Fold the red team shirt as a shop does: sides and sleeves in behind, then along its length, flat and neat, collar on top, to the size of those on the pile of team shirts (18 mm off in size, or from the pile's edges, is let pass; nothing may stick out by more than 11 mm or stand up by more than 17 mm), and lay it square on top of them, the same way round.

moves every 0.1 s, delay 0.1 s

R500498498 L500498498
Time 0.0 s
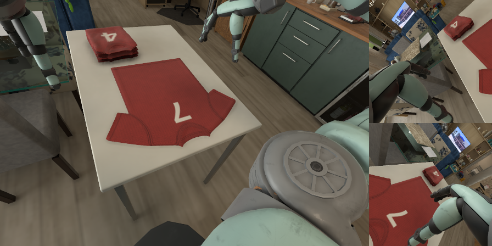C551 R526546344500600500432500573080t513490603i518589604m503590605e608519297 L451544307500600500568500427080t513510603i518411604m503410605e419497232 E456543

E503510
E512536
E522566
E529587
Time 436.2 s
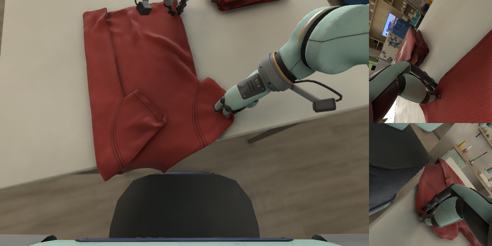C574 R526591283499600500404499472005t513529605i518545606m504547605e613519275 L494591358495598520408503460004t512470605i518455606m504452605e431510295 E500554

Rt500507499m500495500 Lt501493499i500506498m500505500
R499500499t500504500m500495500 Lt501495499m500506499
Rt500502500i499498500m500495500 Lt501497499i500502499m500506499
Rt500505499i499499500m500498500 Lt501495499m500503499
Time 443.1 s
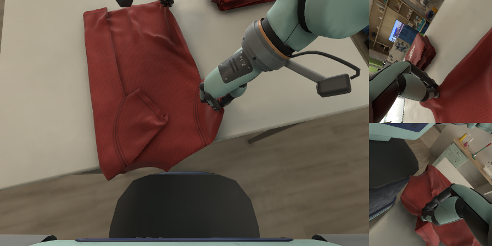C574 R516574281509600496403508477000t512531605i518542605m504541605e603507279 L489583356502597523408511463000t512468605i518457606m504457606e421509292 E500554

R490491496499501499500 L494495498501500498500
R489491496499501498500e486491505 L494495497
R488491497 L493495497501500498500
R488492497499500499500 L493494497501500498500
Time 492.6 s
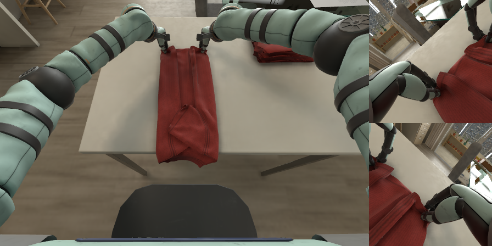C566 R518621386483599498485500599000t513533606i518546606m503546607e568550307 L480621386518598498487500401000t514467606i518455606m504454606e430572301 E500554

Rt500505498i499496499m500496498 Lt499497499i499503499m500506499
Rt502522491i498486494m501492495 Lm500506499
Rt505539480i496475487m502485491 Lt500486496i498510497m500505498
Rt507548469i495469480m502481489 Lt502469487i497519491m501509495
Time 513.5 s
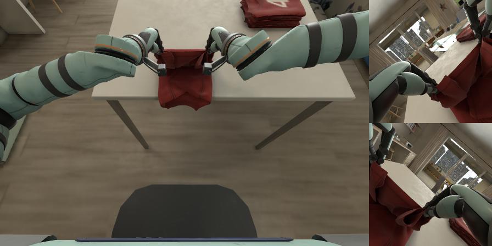C566 R519591349482591538486460590000t513539605i519544606m503539605e597532297 L481592349517591538486540409000t513460604i519457606m504463603e401574288 E500554

R499509484511500500500e498519503 L499508485511500500500
R498510485511500500500 L500510485511500500500
R498512486511500500500 L499511485511500500500
R499512487511500500500 L499511486511500500500
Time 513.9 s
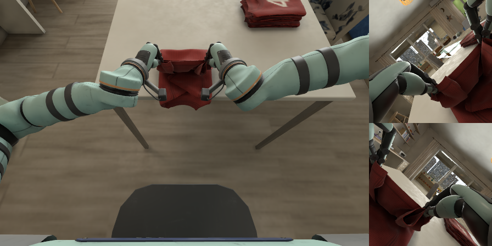C566 R518596342482582554486444581000t513539605i519544606m503539605e597543297 L481596342517582554486556419000t513460604i519457606m504463603e398583280 E500554

R499511488509500500500 L500511489509500500500e497510488
R499509490507500500500 L500509491507500500500
R499506493505500500500 L500506493505500500500
R500504495503500500500 L500504495503500500500
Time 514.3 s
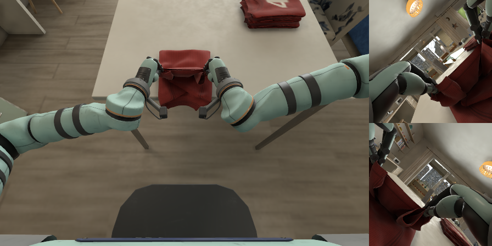C566 R517601339482576562486435575000t513540605i519544606m503539605e597551298 L480601339517576562486564425000t513460604i519457606m504463603e397587276 E500554

R500501497502500500500 L500501497
L500500498501500500500
hold
hold
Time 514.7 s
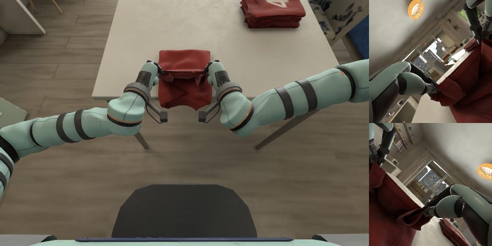C566 R517602338482575564486434574000t513540605i519544606m503539605e597554297 L480602338517575564486566426000t513460604i519457606m504463603e397589275 E500554

hold
hold
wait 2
Li494530481
hold
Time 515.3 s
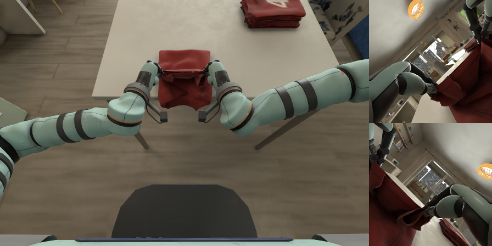C566 R517602338482575564486434574000t513540605i519544606m503539605e597553297 L480602338517575564486566426000t513460604i519457606m504463603e397589275 E500554

hold
hold
hold
hold
hold
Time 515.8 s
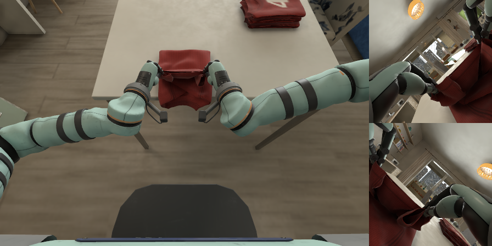C566 R517602338482575564486434574000t513540605i519544606m503539605e597553297 L480602338517575564486566426000t513460604i519457606m504463603e397589275 E500554

hold
hold
hold
hold
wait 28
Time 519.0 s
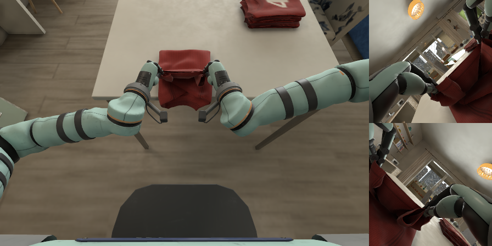C566 R517602338482575564486434574000t513540605i519544606m503539605e597553297 L480602338517575564486566426000t513460604i519457606m504463603e397589275 E500554

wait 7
R500499498501501502500 L500499499
R500500497501501504500 L500500498
R501502496501502506500 L500501496501500499500
R501503494501503508500 L500502494
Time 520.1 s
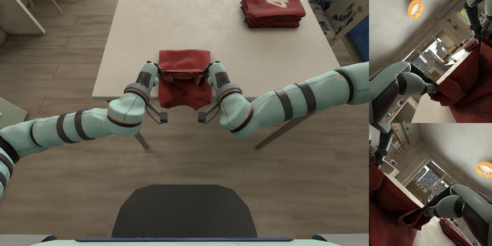C566 R517602338480574565489433573000t513540605i519544606m503539605e597555297 L480602338517575564486566427000t513460604i519457606m504463603e397589274 E500554

R501504493502503510500 L500503493501501500500
R501505492502504512500e505527490 L500504492501501500500
R501505492502504513500e506533486 L500505492501501499500
R501505492503504513500e505534484 L500505493
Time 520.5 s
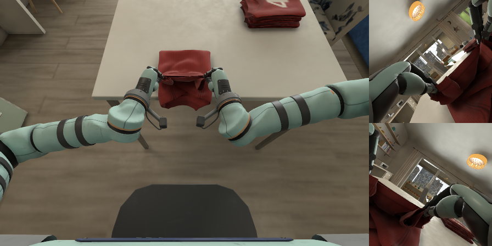C566 R518604335471568568507431572000t513540604i519544606m503539605e599567292 L480604334519573565486568428000t513460604i519457606m504463603e396591271 E500554

R501506492503504513500e503532482 L500505493501500499500
R501505492502504513500e502531481 L500504492502500499500
R501504493502504511500e501528482 L500504493
R500504494502503509500e500525484 L500503494501501500500
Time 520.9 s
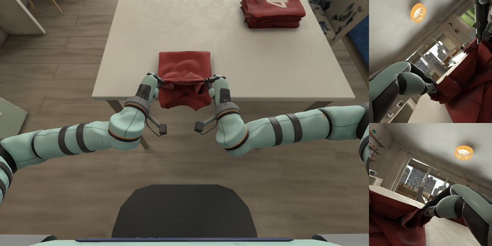C566 R518607332464561571522432569000t513540604i519544606m503539605e600578286 L480607332520572567487569429000t513460604i519457606m504463603e395592270 E500554

R500503495502502507500e500518487 L500502496
R500502496501502505500e499512491 L500501497
Re499506495
R500499499501500501500
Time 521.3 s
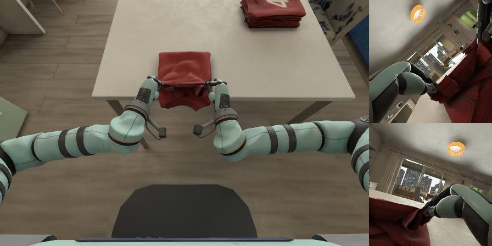C566 R518608331461556573531433567000t513540604i519544606m503539605e600587280 L480608331520572567486570430000t513460604i519457606m504463603e395593268 E500554

L500499499500500499500
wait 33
Ri495468480
hold
hold
hold
hold
hold
hold
hold
hold
hold
hold
hold
hold
hold
hold
hold
hold
hold
hold
L500500498501500500500
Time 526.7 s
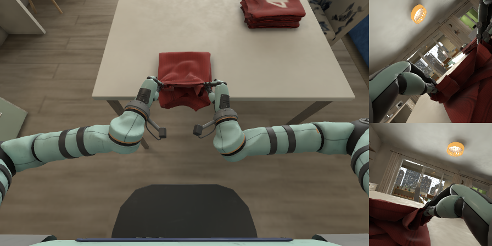C566 R518608331461555574531433567000t513540604i519544606m503539605e600587280 L480608331521571567487570430000t513459604i519457606m504463603e395593268 E500554

R500500498e501505496 L500501497
R500502496501499500500e501508493 L500503495501500499500
R501503496502499501500e501507492 L500504494502501498500
R501505496503499501500e501507492 L500506493502501497500
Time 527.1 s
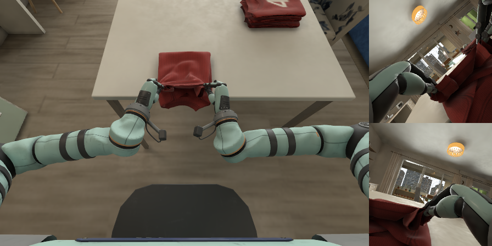C566 R518610330460554574530432567000t513540604i519545606m503540605e601590277 L480610329522570568487571431000t513459604i519457606m504463603e395594266 E500554

R500506495503499501500e500507492 L500507493502500497500
R500508494502499501500e500508492 L501508493503500497500
R501507494502499501500e501508491 L501509493503501497500
R502508494e501508491 L501509493502501497500
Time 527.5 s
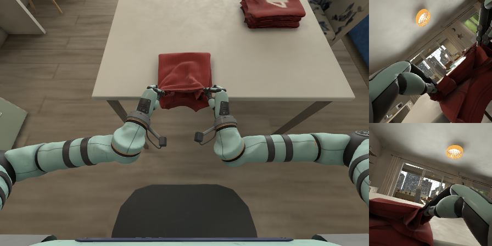C566 R518613328458551575530430565000t513540604i519545606m503540605e601593273 L481614327526566570490574434000t513459604i519457606m504463603e394596263 E500554

R503508495501500500500e501507491 L501508493502501497500
R503508495e501506491 L502507494501501497500
R503506495e502505491 L502506496501501497500
R503504497e502505492 L501504497
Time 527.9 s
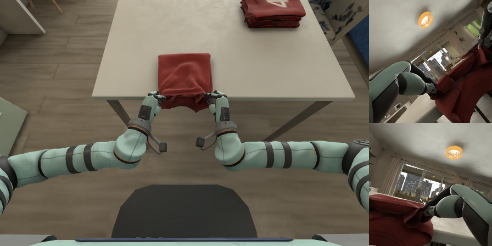C566 R519617326458550576530429564000t513541604i519545606m503540605e602596269 L482618325530563571492576436000t513459604i519457606m504463603e395598261 E500554

R502503498e501504493 L500503497501500499500
Re500502496
hold
R501499499
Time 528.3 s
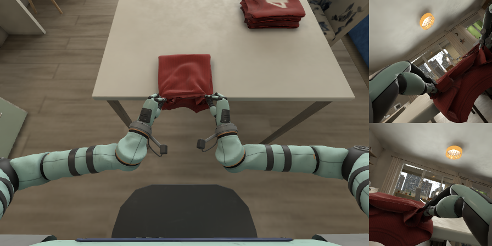C566 R519618326458551576530429564000t513541604i519545606m503540605e602597267 L482619324530562572493577436000t513459604i519457606m504463603e395599260 E500554

hold
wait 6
R500498498 L500498498
R500498497e500504495 L500498497
R500498496e501506492 L500498496
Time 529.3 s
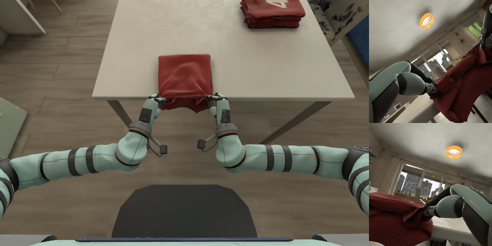C566 R520618325458551575530429564000t513541604i519545606m503540605e602598266 L482619324530563572493577436000t513459604i519457606m504463603e395599260 E500554

R501498495e501505493 L501498495
R501498495 L501497495499500500500
R501498496 L500497495
R500499496501500501500 L500498495
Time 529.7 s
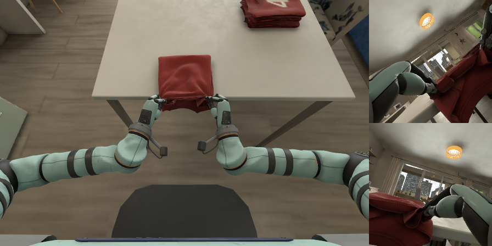C566 R520618324458551575530429564000t513541604i519545606m503540605e603599264 L482618322530563571493576436000t513459604i519457606m504463603e395599259 E500554

R500499496 L500498496
hold
hold
hold
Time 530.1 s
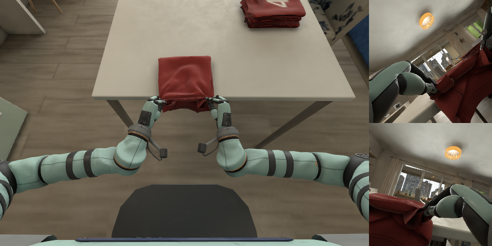C566 R520618323458550576531429564000t513541604i519545606m503540605e603599263 L482618321530563571493576436000t513459604i519457606m504463603e394599258 E500554

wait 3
R500497500t507540472i495470482
Rt504529484i496478489m501494496
R501497501t501501499i499504500m500518502
R501497501t500469502i501529501m499538501
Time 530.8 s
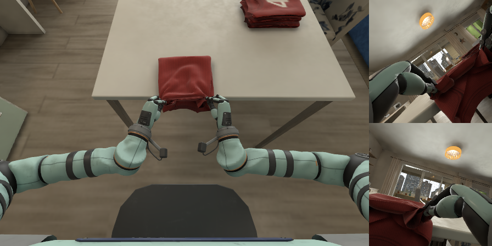C566 R520617323458550576531429564000t513541604i519546607m502542606e603599263 L482618321530563571493576436000t513459604i519457606m504463603e394599258 E500554

R501497500t500457500i499531499m500535500
R501497500t501454498i498532497m502525498
R501497501t500475497i498517497m502513498
R501497501t499491499i499507499m501506499
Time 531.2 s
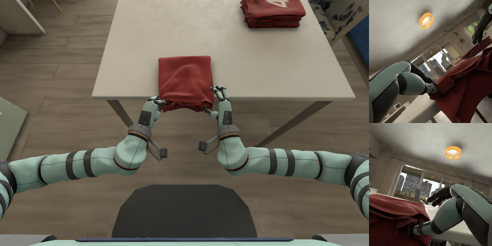C566 R520616324458550576531429564069t513498604i518580605m504578606e604599264 L482618321530563571493576436000t513459604i519457606m504463603e394599258 E500554

R500497500t501500500 L500499499
R500497500t500501500i500499500
R502497500
R503498500500499499500
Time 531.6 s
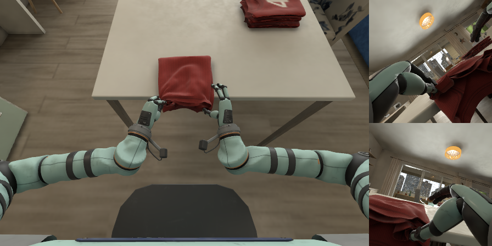C566 R521616324458550576531429564071t513498604i518581605m504581605e604598264 L482618321530563571493576436000t513459604i519457606m504463603e394599258 E500554

R504498499500498499500
R506497499501498499500
R508496500502497499500
R509495500502497499500
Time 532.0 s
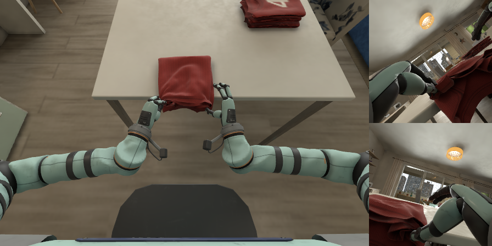C566 R523615325456549575527428564071t513497604i518581605m504581605e607595264 L482618321530563571493576436000t513459604i519457606m504463603e394599258 E500554

R509496500501497499500
R509497501502496499500
R508497501502496499500
R508498501502496499500
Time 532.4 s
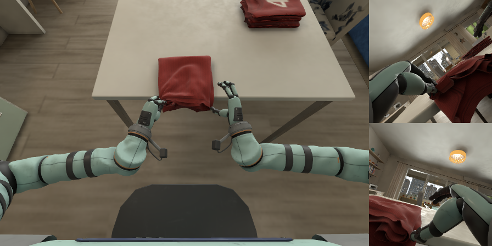C566 R527614325453548574523426563071t513497604i518581605m504581605e611591264 L482618321530563571493576436000t513459604i519457606m504463603e394599258 E500554

R507498502502496499500e508492497
R506499502502495499500e507493496
R506499502503494499500e507493497
R506500503503494499500e506493498
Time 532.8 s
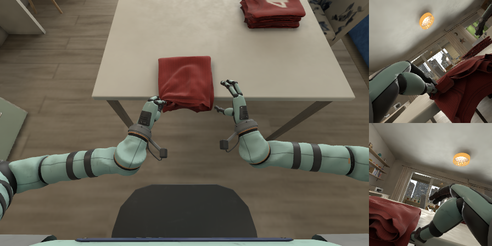C566 R529614326449547572518424563071t513497604i518581605m504581605e615588263 L482618321530563571493576436000t513459604i519457606m504463603e394599258 E500554

R505501505503494499500e505494498
R505500505503494499500e504495499
R504501505503494500500
R503501505503494500500
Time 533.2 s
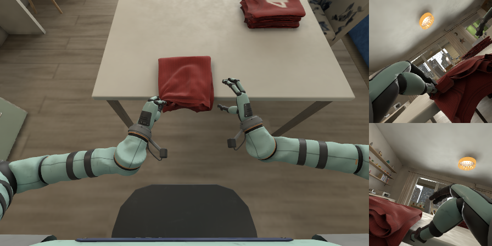C566 R532615329442544568511421560071t513497604i518581605m504581605e617584262 L482618321530563571493576436000t513459604i519457606m504463603e394599258 E500554

R502502504502494499500
R501503503502495498500
R500504503502496498500
R499506504501497499500e497505499
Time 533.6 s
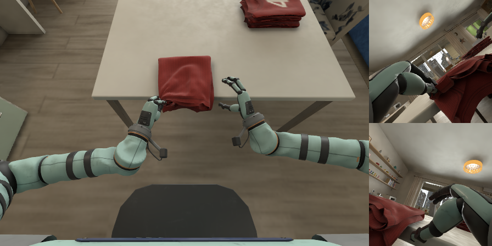C566 R532617331438543565504419558071t513497604i518581605m504581605e618582264 L482618321530563571493576436000t513459604i519457606m504463603e394599258 E500554

R497507503501498499500e495513492
R497507502502498499500e495517488
R498506502502498499500e495518486
R498505502501498499500e495517486
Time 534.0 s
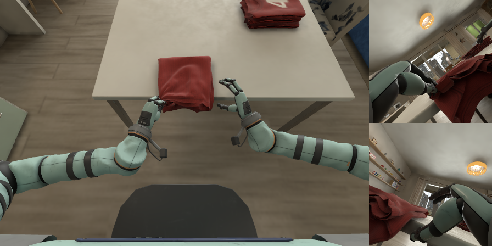C566 R531620332436543564501417556071t513497604i518581605m504581605e616587261 L482618321530563571493576436000t513459604i519457606m504463603e394599258 E500554

R498504501e495514487
R499502500e495511490
Re497506494
R499499499500500499500
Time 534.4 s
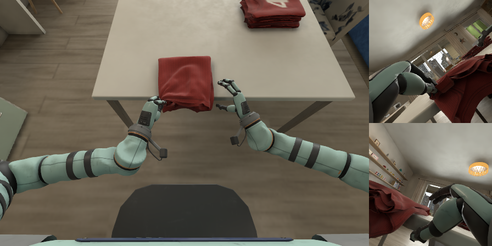C566 R531622333435543563500417556071t513497604i518581605m504581605e614593255 L482618321530563571493576436000t513459604i519457606m504463603e394599258 E500554

hold
hold
R499499499
R498499499
R496500499
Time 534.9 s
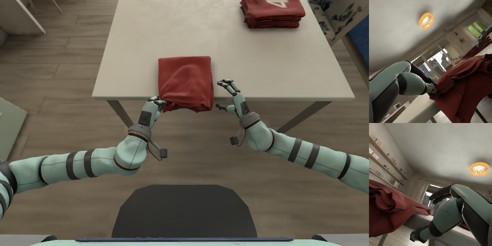C566 R530623333436543563499417556071t513497604i518581605m504581605e614594254 L482618321530563571493576436000t513459604i519457606m504463603e394599258 E500554

R495500500
R493500500501500501500
R491500499
R490500499500501500500 Li494530481
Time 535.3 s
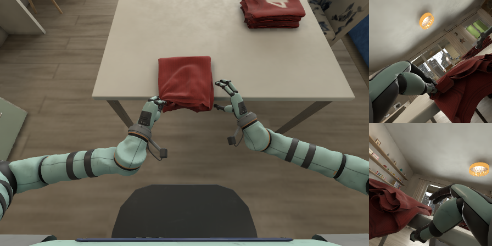C566 R528623333435543563500417556071t513497604i518581605m504581605e612596255 L482618321530563571493576436000t513459604i519457606m504463603e394599258 E500554

R490499500
R490498500500501499500
R490497499500501499500
R492497499500502499500
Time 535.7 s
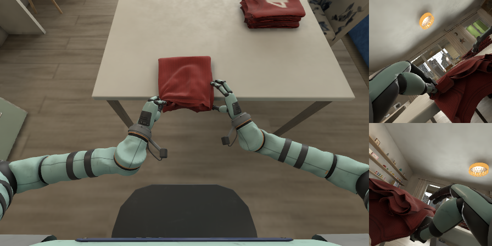C566 R523624333437543564500417556071t513497604i518581605m504581605e608599256 L482618321530563571493576436000t513459604i519457606m504463603e394599258 E500554

R494498499500502498500
R496497498500502498500
R498495497499503498500
R498494496499504497500
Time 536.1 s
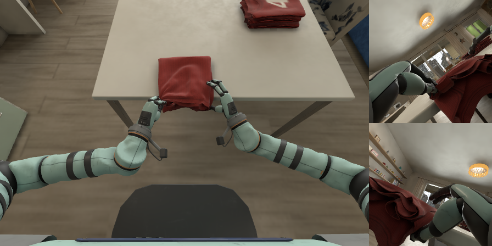C566 R521623333439544566500417556071t513497604i518581605m504581605e607600255 L482618321530563571493576436000t513459604i519457606m504463603e394599258 E500554

R498493495499504497500
R499492495500504498500
R499493495500504498500
R498493495499504497500
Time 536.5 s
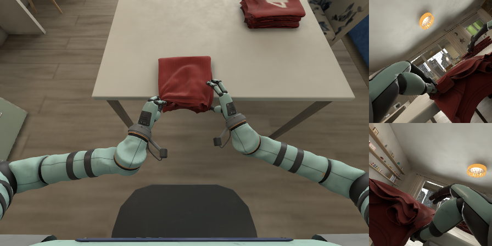C566 R521621332445548569500418557071t513497604i518581605m504581605e607601253 L482618321530563571493576436000t513459604i519457606m504463603e394599258 E500554

R498493496498504497500
R499494496498504497500
R499494496499504498500
R499493496499504498500
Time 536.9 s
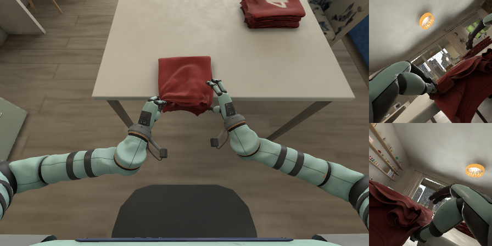C566 R520619330452552571500419559071t513497604i518581605m504581605e606602252 L482618321530563571493576436000t513459604i519457606m504463603e394599258 E500554

R499494497498503497500
R499495497498502498500
R500495497499502498500
hold
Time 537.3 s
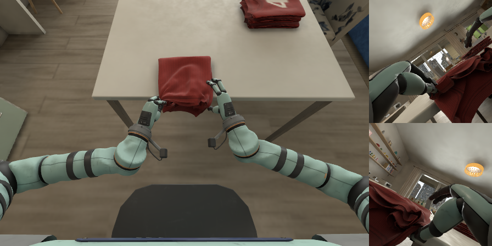C566 R520617329457555571500421561071t513497604i518581605m504581605e606603251 L482618321530563571493576436000t513459604i519457606m504463603e394599258 E500554

R500497499500501500500
R500498499500501500500
hold
hold
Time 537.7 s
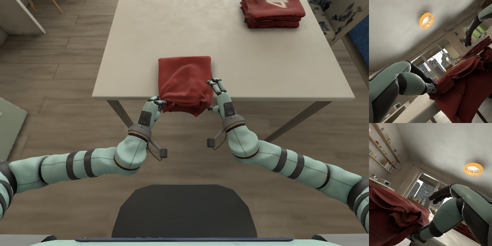C566 R520616329459556572500421561071t513497604i518581605m504581605e605604251 L482618321530563571493576436000t513459604i519457606m504463603e394599258 E500554

hold
R499498498500500499500t500506500i500494500m500495500
R499499497500500498500
R499499496500500498500t500506500i500494500m500495500
R498499497500500498500t499506500i500494500m500495500
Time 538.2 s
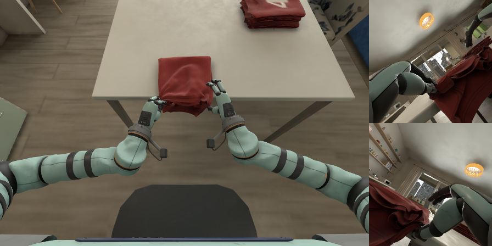C566 R520616328460557572498421562060t513503604i517575605m504577605e605604251 L482618321530563571493576436000t513459604i519457606m504463603e394599258 E500554

R498500497500500498500t499506500i500494500m500495500
R499500497500500498500t500506500i500494500m500495500
R499500497500499498500t500505500i500495500m500495500
R498500497500499498500t500505500i500495500m500495500
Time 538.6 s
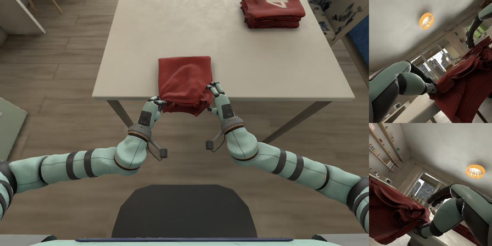C566 R519617327462558572496421562048t513509604i517568605m504571605e605604251 L482618321530563571493576436000t513459604i519457606m504463603e394599258 E500554

R498500498501500498500t500505500i500495500m500495500
R499499498501500498500t500504500i500495500m500495500
R499499497500500498500t500504500i500495500m500495500
R499500497500500498500t500504500i500495500m500495500
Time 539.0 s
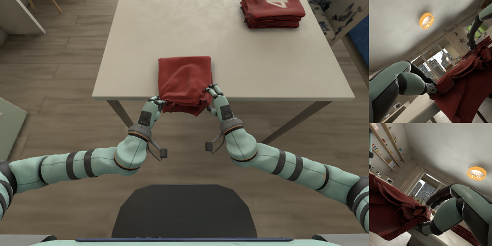C566 R519617326463559572493421561037t513514604i517563605m504565605e605604251 L482618321530563571493576436000t513459604i519457606m504463603e394599258 E500554

R498500497500500498500t500504500i500496500m500495500
R498500498500500498500t500504500i500496500m500495500
R499500498500500498500t500504500i500496500m500495500e501498505
R500500497500500498500t500504500i500496500m500495500
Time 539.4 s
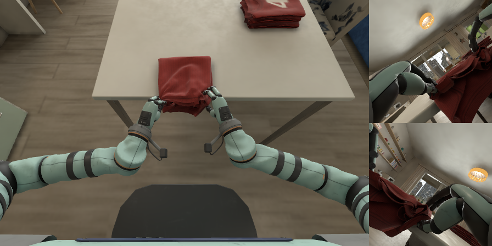C566 R518618325465560572491421561027t512518604i517558605m504559605e605604252 L482618321530563571493576436000t513459604i519457606m504463603e394599258 E500554

R500500497t500504500i500496500m500495500
R500501497t500504500i500496500m500495500
R500501497t500504500i500495500m500495500
R500501497t500504500i500495500m500495500
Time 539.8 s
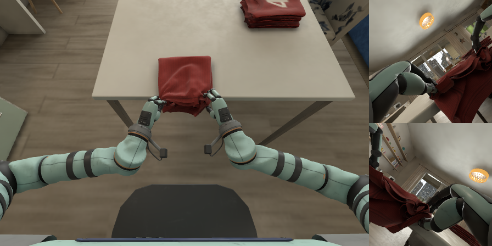C566 R518619324466560572490422561018t512522604i517553605m504553605e605604252 L482618321530563571493576436000t513459604i519457606m504463603e394599258 E500554

R500501497t500504500i500495500m500495500
R500501498t500505500i500495500m500495500
R500501498t500505500i500495500m500494500
R500501497t500505500i500495500m500494500
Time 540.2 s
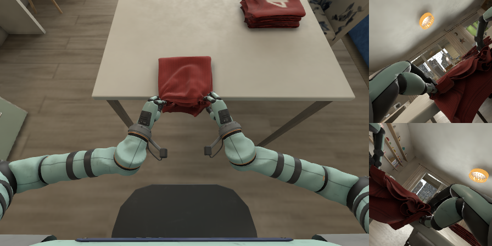C566 R518620324466560572490422561009t512526605i517548605m504548606e605604251 L482618321530563571493576436000t513459604i519457606m504463603e394599258 E500554

R500500497t500505500i500494500m500494500
R500500498t500506500i500494499m500494499
Rt500507499i500493498m500493499
Rt501511497i500493498m500495498
